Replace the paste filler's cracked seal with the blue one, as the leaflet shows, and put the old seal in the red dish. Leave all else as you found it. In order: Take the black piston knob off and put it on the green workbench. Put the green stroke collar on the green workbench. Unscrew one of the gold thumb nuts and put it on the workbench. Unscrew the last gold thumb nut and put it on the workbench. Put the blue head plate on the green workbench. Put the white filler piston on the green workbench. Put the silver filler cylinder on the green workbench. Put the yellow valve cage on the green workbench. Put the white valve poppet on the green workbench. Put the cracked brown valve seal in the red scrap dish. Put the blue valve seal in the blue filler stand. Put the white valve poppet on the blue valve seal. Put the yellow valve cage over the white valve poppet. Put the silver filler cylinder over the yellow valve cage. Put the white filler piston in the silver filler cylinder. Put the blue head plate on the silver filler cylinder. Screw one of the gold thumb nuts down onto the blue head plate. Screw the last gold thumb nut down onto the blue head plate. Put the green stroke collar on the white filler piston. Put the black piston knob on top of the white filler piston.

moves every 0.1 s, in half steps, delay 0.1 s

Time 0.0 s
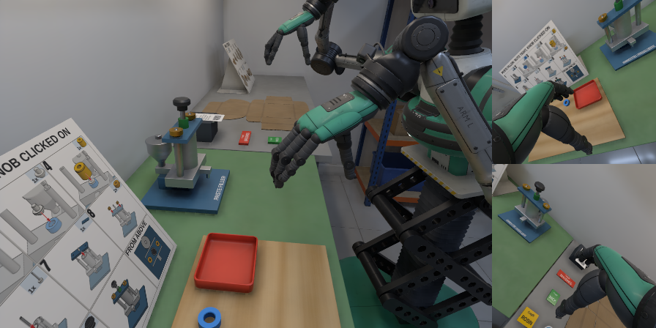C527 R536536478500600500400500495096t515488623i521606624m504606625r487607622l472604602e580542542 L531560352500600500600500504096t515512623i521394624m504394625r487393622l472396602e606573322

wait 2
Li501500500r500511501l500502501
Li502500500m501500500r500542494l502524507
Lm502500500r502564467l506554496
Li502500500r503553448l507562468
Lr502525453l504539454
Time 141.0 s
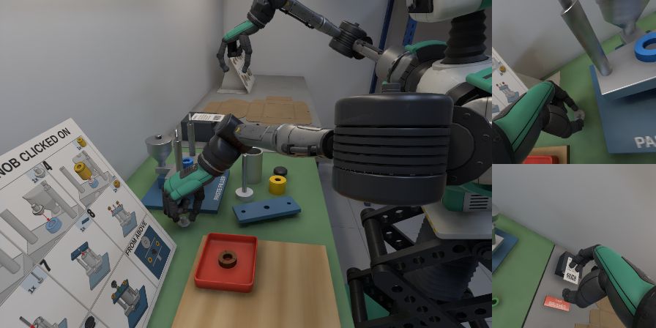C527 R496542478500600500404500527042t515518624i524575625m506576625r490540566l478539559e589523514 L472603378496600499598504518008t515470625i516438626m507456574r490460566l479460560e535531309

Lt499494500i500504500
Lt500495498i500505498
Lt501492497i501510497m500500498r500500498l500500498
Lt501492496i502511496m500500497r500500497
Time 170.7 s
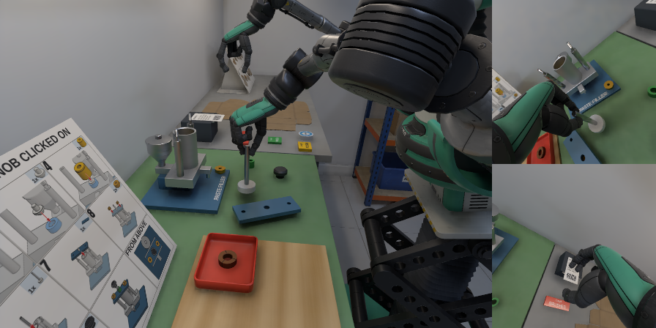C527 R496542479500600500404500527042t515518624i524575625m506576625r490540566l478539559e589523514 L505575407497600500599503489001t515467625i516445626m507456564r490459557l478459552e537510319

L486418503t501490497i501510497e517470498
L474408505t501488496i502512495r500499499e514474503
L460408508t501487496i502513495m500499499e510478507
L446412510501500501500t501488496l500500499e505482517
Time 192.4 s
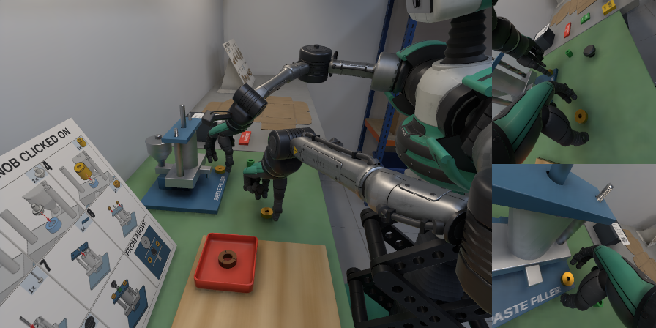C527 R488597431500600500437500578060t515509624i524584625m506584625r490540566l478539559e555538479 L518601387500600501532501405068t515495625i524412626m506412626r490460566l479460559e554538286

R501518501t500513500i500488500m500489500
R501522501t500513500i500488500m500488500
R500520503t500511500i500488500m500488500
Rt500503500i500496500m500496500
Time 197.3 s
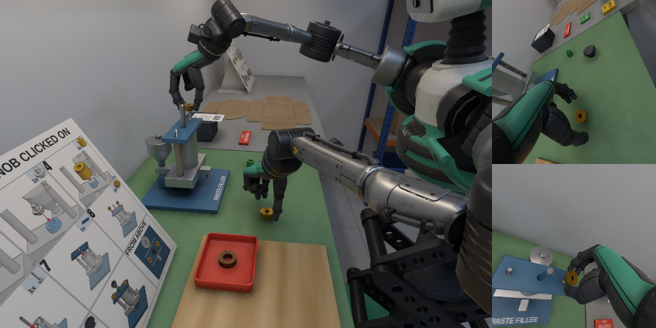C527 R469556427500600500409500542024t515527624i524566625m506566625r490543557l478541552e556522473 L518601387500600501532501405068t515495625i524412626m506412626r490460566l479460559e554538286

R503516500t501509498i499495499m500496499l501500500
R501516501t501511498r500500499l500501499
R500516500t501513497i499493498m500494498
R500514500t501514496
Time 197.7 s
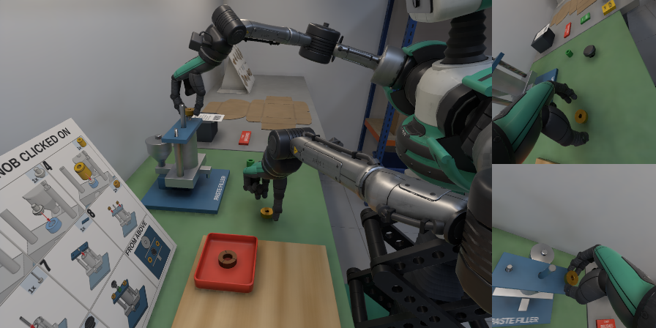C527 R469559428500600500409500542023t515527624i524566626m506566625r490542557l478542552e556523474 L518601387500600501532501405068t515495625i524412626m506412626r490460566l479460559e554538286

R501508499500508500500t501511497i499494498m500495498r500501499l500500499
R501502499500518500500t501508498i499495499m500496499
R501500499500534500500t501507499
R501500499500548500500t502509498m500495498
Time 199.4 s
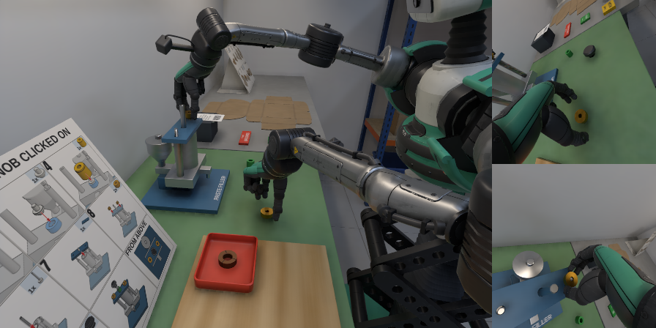C527 R469561429500600500439500580030t515523625i524568625m507568625r490543556l478542551e553523459 L519601387500600501532501405068t515495625i524412626m506412626r490460566l479460559e554538286

R464500515t501498499i500508500m500507500r500500503
R467500512t503504499r500499504l501498505
R476500515t503509499r500497505l501499503
R484500521t501511499r500498506l501499503
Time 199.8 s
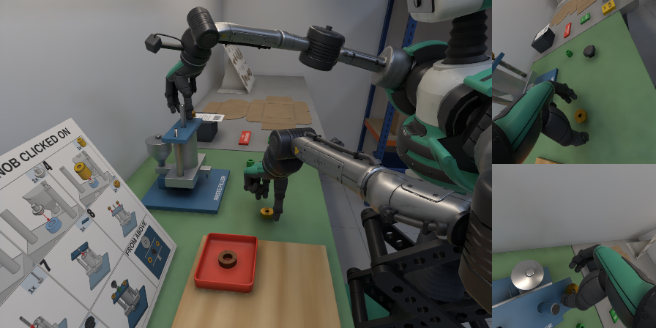C527 R463561430501600500439501579052t515509624i524575625m507575625r490543559l478540553e552525452 L519601387500600501532501405068t515495625i524412626m506412626r490460566l479460559e555538286

R495498527t499512499l501499504
R508498528t496509499
R518498527t494507499r500500502l500500504
R526498525t490503500l500500502
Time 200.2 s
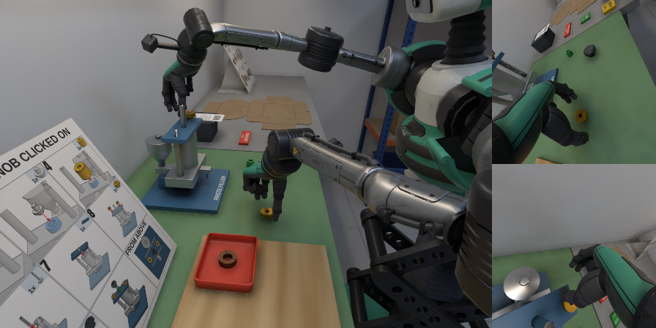C527 R461561434500600500440500580042t523520624i524577625m507576625r490541565l479539558e552525454 L518601387500600501532501405068t515495625i524412626m506412626r490460566l479460559e554538286

R531500512t489498501
R528500501t491493501
R520500489t494491501
R510500482t498492501
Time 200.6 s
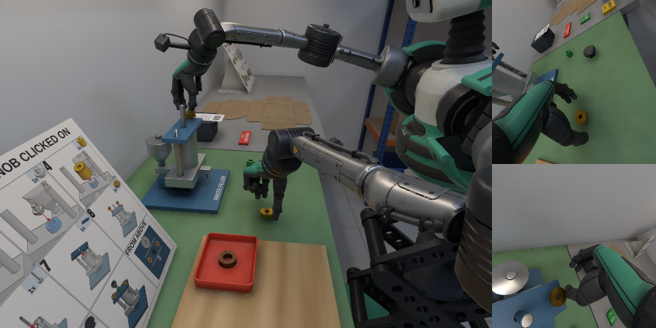C527 R466561438500600500440500580036t512525623i524577625m507576625r490540566l479539560e553523464 L518601388500600501532501405068t515495625i524412626m506412626r490460566l479460559e554538286

R500500477t502494501
R491500476t505495501
R482500476t508495501
R474498478t512497501
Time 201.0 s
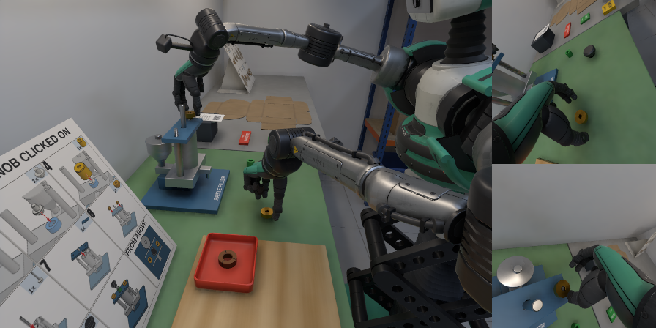C527 R467561434500600500439500580044t504518623i524577625m507576625r490540566l479539560e553523461 L519601388500600500532500405068t515495625i524412626m506412626r490460566l479460559e554538286

R469500485t517501502
R468500498t518508501
R476500515t512513500
R491500522t505511499
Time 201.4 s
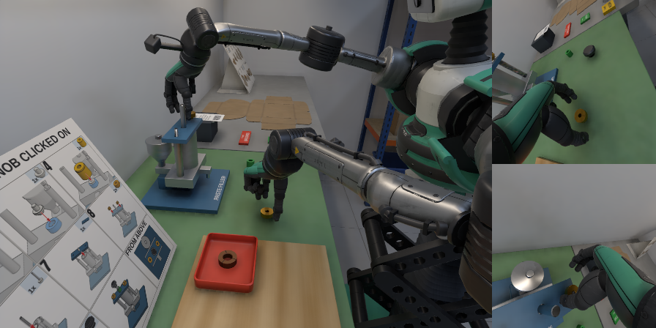C527 R462561430500600500439500579051t518510625i524577625m507576625r490540566l479539560e552525451 L518601387500600501532501405068t515495625i524412626m506412626r490460566l479460559e555538286

R505498526t497504500
R514498523t494500500
R522498520t490498500
R529500516t487495500
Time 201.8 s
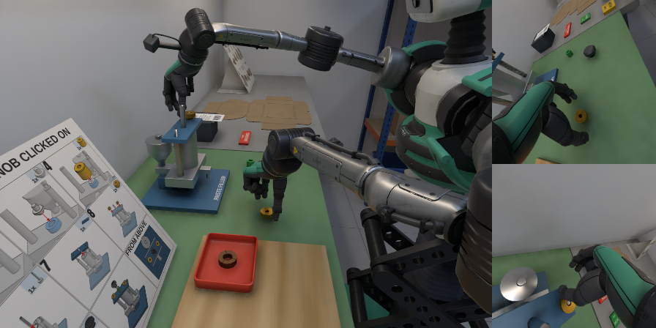C527 R461561435500600500440500580040t525521624i524577625m507576625r490540566l479539560e552524455 L518601387500600501532501405068t515495625i524412626m506412626r490460566l479460559e554538286

R532500508t485492501
R531502495t486488501
R519502482t491487501
R505500476t497492500
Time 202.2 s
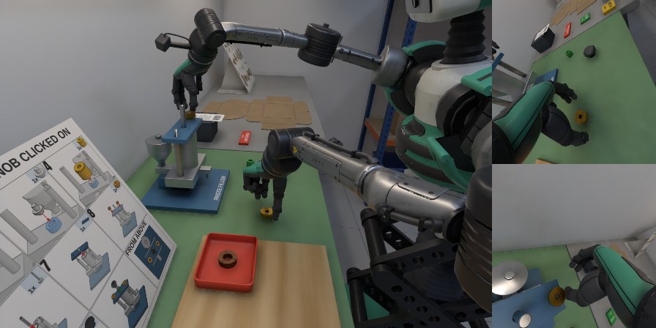C527 R467561437500600500440500580044t510518624i524577625m507576625r490540566l479539560e553523464 L519601388500600500532501405068t515495625i524412626m506412626r490460566l479460559e554538286

R493500476t504500500
R486500477t508502500
R479500481t511505501
R472500485t514507501
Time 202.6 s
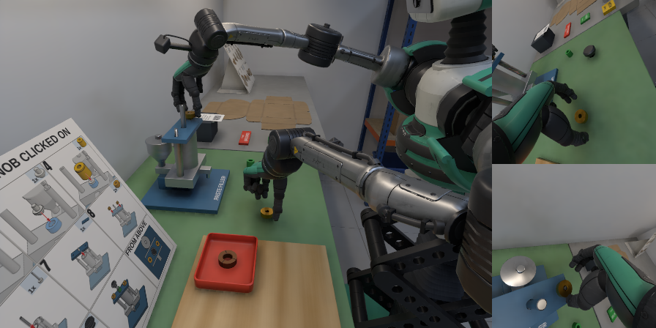C527 R466561432500600500439500579051t504510623i524577625m507576625r490540566l479539560e553524458 L519600388500600500532501405068t515495625i524412626m506412626r490460566l479460559e554538286

R468500495t516511501
R473502509t512516500
R484502521t505514499
R498498524t500506499
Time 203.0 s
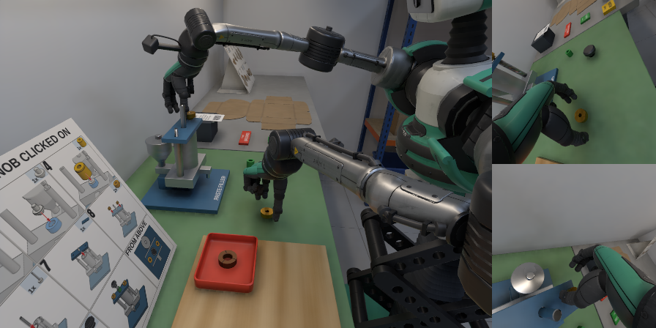C527 R461561431500600500439500579045t520516625i524577625m507576625r490540566l479539560e552525451 L518601387500600501532501405068t515495625i524412626m506412626r490460566l479460559e554538286

R509496524t495498500
R518498522t493495500
R524500516t491493501
R529502510t489491501
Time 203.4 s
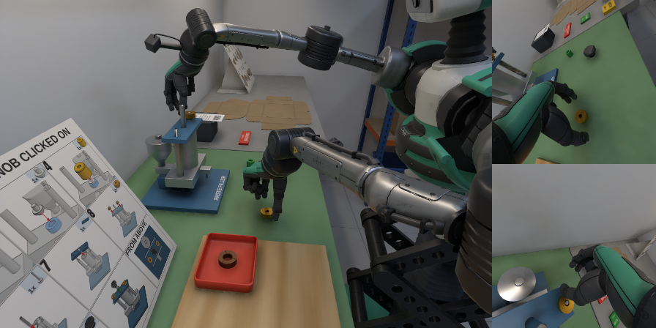C527 R462561436499600500440500580037t523524623i524577625m507576625r490540566l479539560e552524457 L518601387500600501532501405068t515495625i524412626m506412626r490460566l479460559e554538286

R531502498t489488501
R526502486t491486501
R513500476t495486500
R501500475t499491500
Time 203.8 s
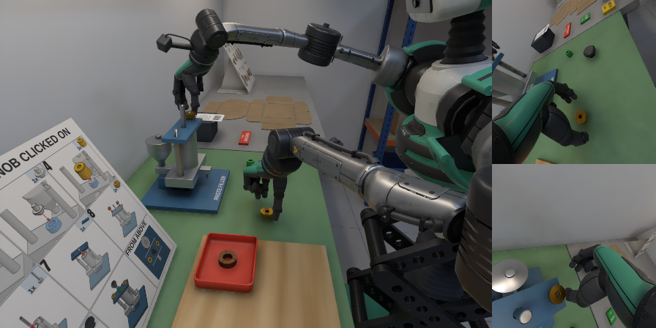C527 R467561437500600500440500580043t511519624i524577625m507576625r490540566l479539560e553523465 L519601388500600500532501405068t515495625i524412626m506412626r490460566l479460559e554538286

R489500477t502496500
R482500478t505500501
R475500485t507503501
R472500491t510507501
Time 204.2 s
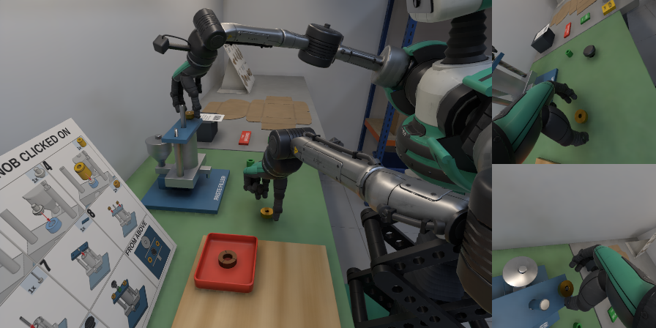C527 R466561432500600500439500579054t506507624i524577625m507576625r490540566l479539560e553523459 L519601387500600501532501405068t515495625i524412626m506412626r490460566l479460559e554538286

R474502502t510512501
R480502514t508515500
R492500524t503513499
R504498527t500510499
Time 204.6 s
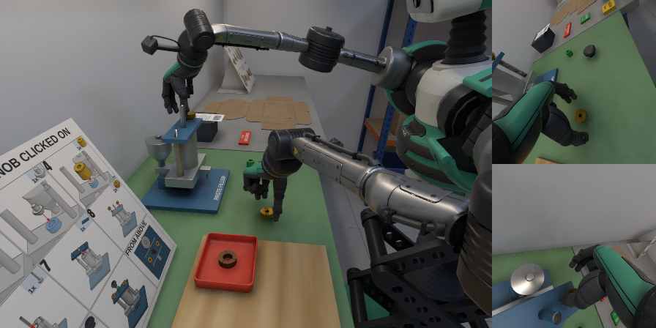C527 R461561431500600500439500579049t518512625i524577625m507576625r490540566l479539560e552525451 L518601387500600501532501405068t515495625i524412626m506412626r490460566l479460559e554538286

R514498526t496507499
R521498524t493504500
R528498518t491500500
R530500508t490495501
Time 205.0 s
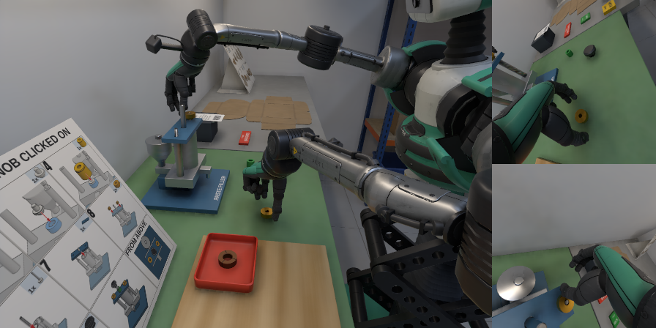C527 R462561436500600500440500580035t523526623i524577625m507576625r490540566l479539560e552524458 L518601387500600501532501405068t515495625i524412626m506412626r490460566l479460559e554538286

R526502495t491491501
R519500485t494489501
R506500477t498490501
R498500472t501491501
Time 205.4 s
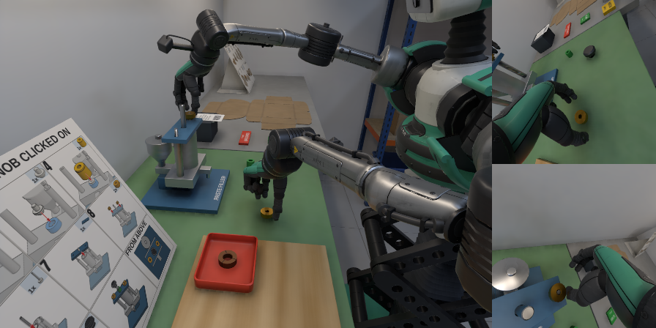C527 R467561437500600500440500580039t511522624i524577625m507576625r490540566l479539560e554523465 L519601388500600501532501405068t515495625i524412626m506412626r490460566l479460559e554538286

R504500460t504492501
R514500451t508494501
R512500466t509498500
Rt504503500
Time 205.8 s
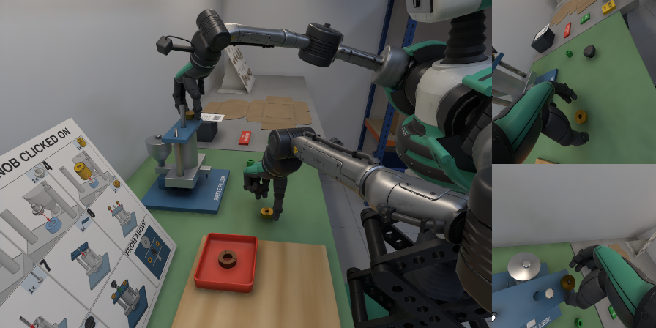C527 R469561429500600500439500579048t511513625i524577625m507576625r490540566l479539560e553523460 L518601387500600501532501405068t515495625i524412626m506412626r490460566l479460559e554538286

Rt501504500
Rt500504500
hold
hold
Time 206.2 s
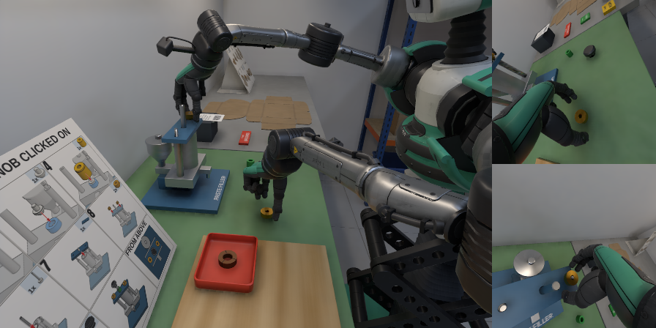C527 R469561428500600500439500580045t515516625i524577625m507576625r490540566l479539560e553523459 L518601387500600501532501405068t515495625i524412626m506412626r490460566l479460559e554538286

R480498514
R461498526
R461500520
R469500511t501506500
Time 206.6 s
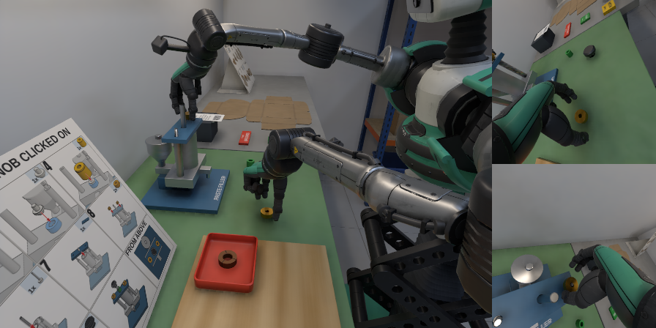C527 R465561430500600500439500579052t515509625i524577625m507576625r490540566l479539560e552524454 L519601387500600501532501405068t515495625i524412626m506412626r490460566l479460559e555538286

R477500514t500511500
R487500521t499512499
R499500528t497510499
R511498529t496507499
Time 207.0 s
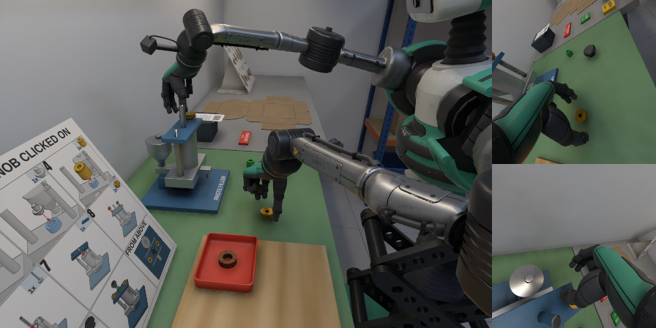C527 R460561433500600500440500580044t519517625i524577625m507576625r490540566l479539560e552525452 L518601387500600501532501405068t515495625i524412626m506412626r490460566l479460559e554538286

R522498526t492506499
R529498522t490501499
R531500509t490496500
R527500496t494493501
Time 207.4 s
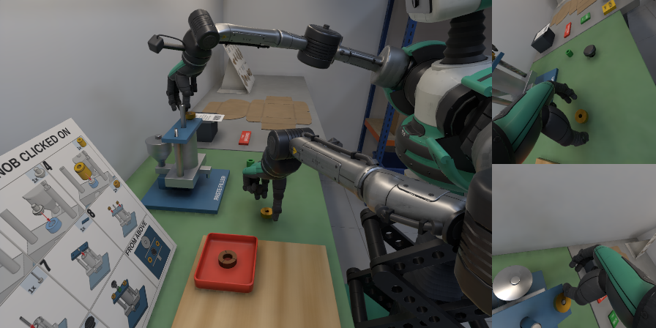C527 R464561438500600500440500580034t516527623i524577625m507576625r490540566l479539560e553523461 L518601387500600501532501405068t515495625i524412626m506412626r490460566l479460559e554538286

R517500486t497492501
R507500479t499493501
R495500474t502494501
R485498473t505494501
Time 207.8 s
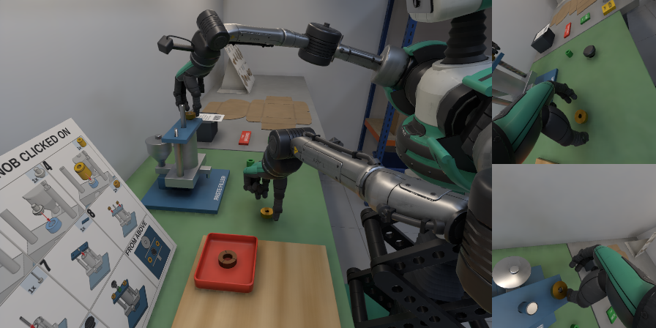C527 R468561436500600500440500580040t508521623i524577625m507576625r490540566l479539560e553523464 L518601387500600501532501405068t515495625i524412626m506412626r490460566l479460559e554538286

R476500475t509495501
R471500481t514498501
R469500494t518505501
R472500508t516512501
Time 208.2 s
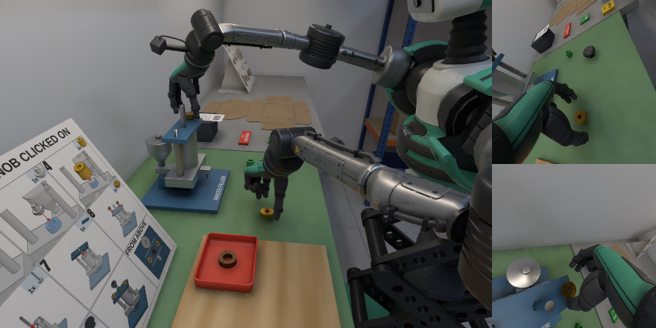C527 R464561431500600500439500579056t505505623i524577625m507576625r490540566l479539560e552524455 L519600387500600500532501405068t515495625i524412626m506412626r490460566l479460559e555538286

R484500521t509513500
R499500525t503509500
R512498527t496503500
R521498522t492500500
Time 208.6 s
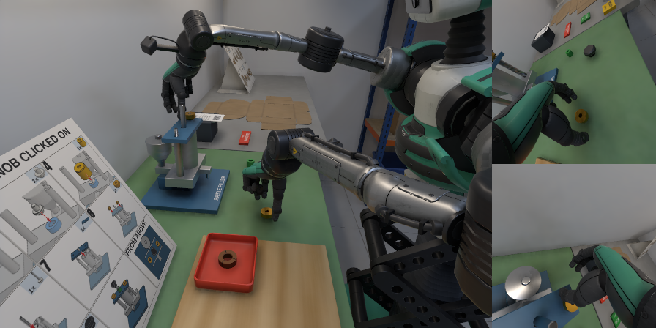C527 R460562434500600500439500580043t523518624i524577625m507576625r490540566l479539560e552525453 L518601387500600501532501405068t515495625i524412626m506412626r490460566l479460559e554538286

R527500516t489497500
R531500509t487493500
R530502496t485489501
R523502483t489487501
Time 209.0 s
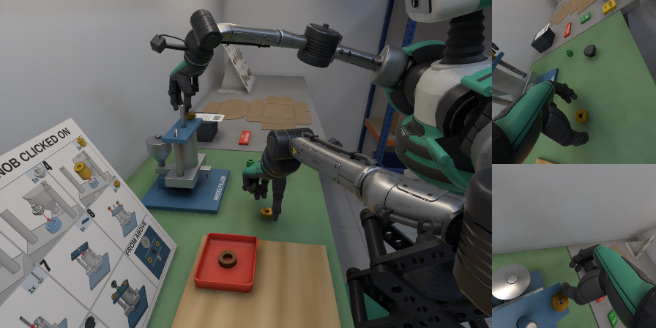C527 R464561438499600500440500580034t519527623i524577625m507576625r490540566l479539560e553523462 L518601388500600501532501405068t515495625i524412626m506412626r490460566l479460559e554538286

R510500473t493487501
R499500470t499491500
R505500462t502495500
R514500456t506499500
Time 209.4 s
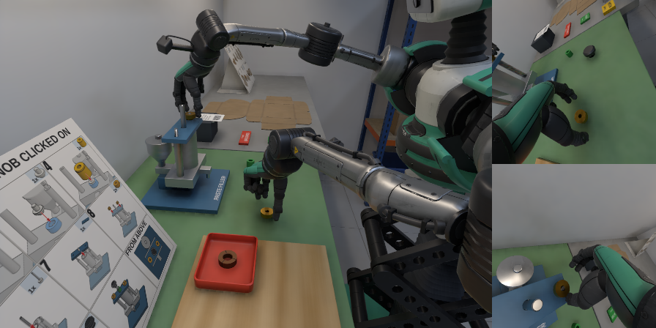C527 R467561434500600500439500580048t506513624i524577625m507576625r490540566l479539560e553523462 L519601387500600501532501405068t515495625i524412626m506412626r490460566l479460559e554538286

R513498471t506503501
R506498489t505505500
Rt504505500
Rt502504500
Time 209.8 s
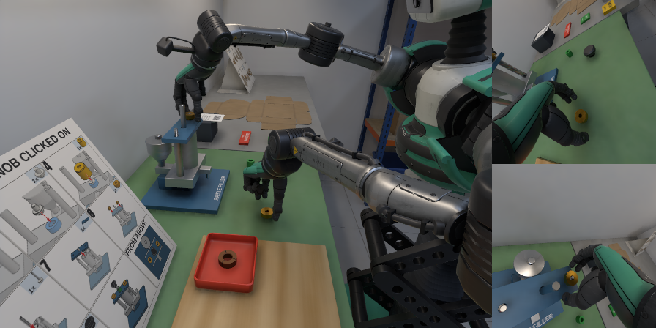C527 R469561428500600500439500580048t513513624i524577625m507576625r490540566l479539560e553522459 L518601387500600501532501405068t515495625i524412626m506412626r490460566l479460559e554538286

hold
hold
R483500514
R464500526
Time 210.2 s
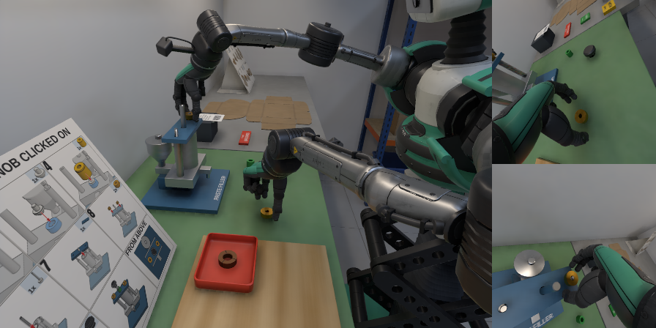C527 R469561428500600500439500580044t515517624i524577625m507576625r490540566l479539560e553523459 L518601387500600501532501405068t515495625i524412626m506412626r490460566l479460559e554538286

R460500519
R467500512
R477500514t501511500
R485500522t500512499
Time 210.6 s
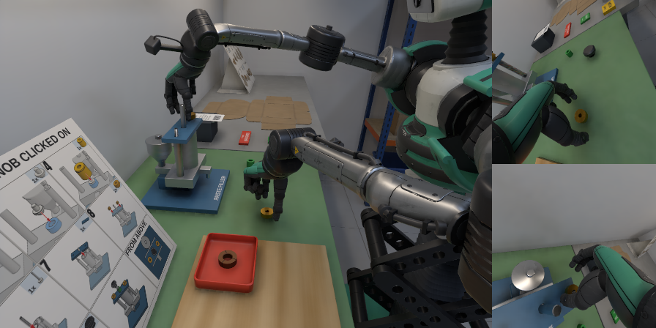C527 R462561430500600500439501579052t515509625i524577625m507576625r490540566l479539560e552524452 L519601387500600501532501405068t515495625i524412626m506412626r490460566l479460559e555538286

R498500530t499512499
R511500531t497510499
R521498527t493507499
R529498522t490503499
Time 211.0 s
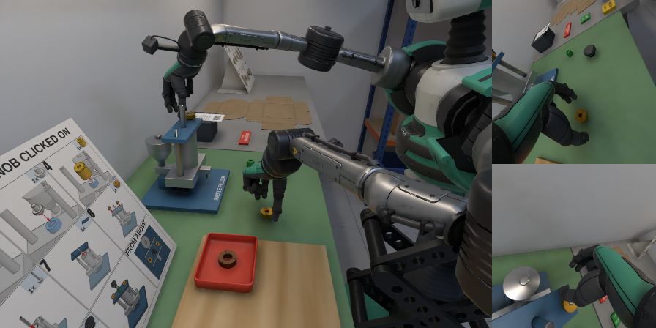C527 R461562435500600500440500580040t523521624i524577625m507576625r490540566l479539560e552524455 L518601387500600501532501405068t515495625i524412626m506412626r490460566l479460559e554538286

R531500509t490497500
R527500496t493493501
R517500486t496492501
R507500479t499492501
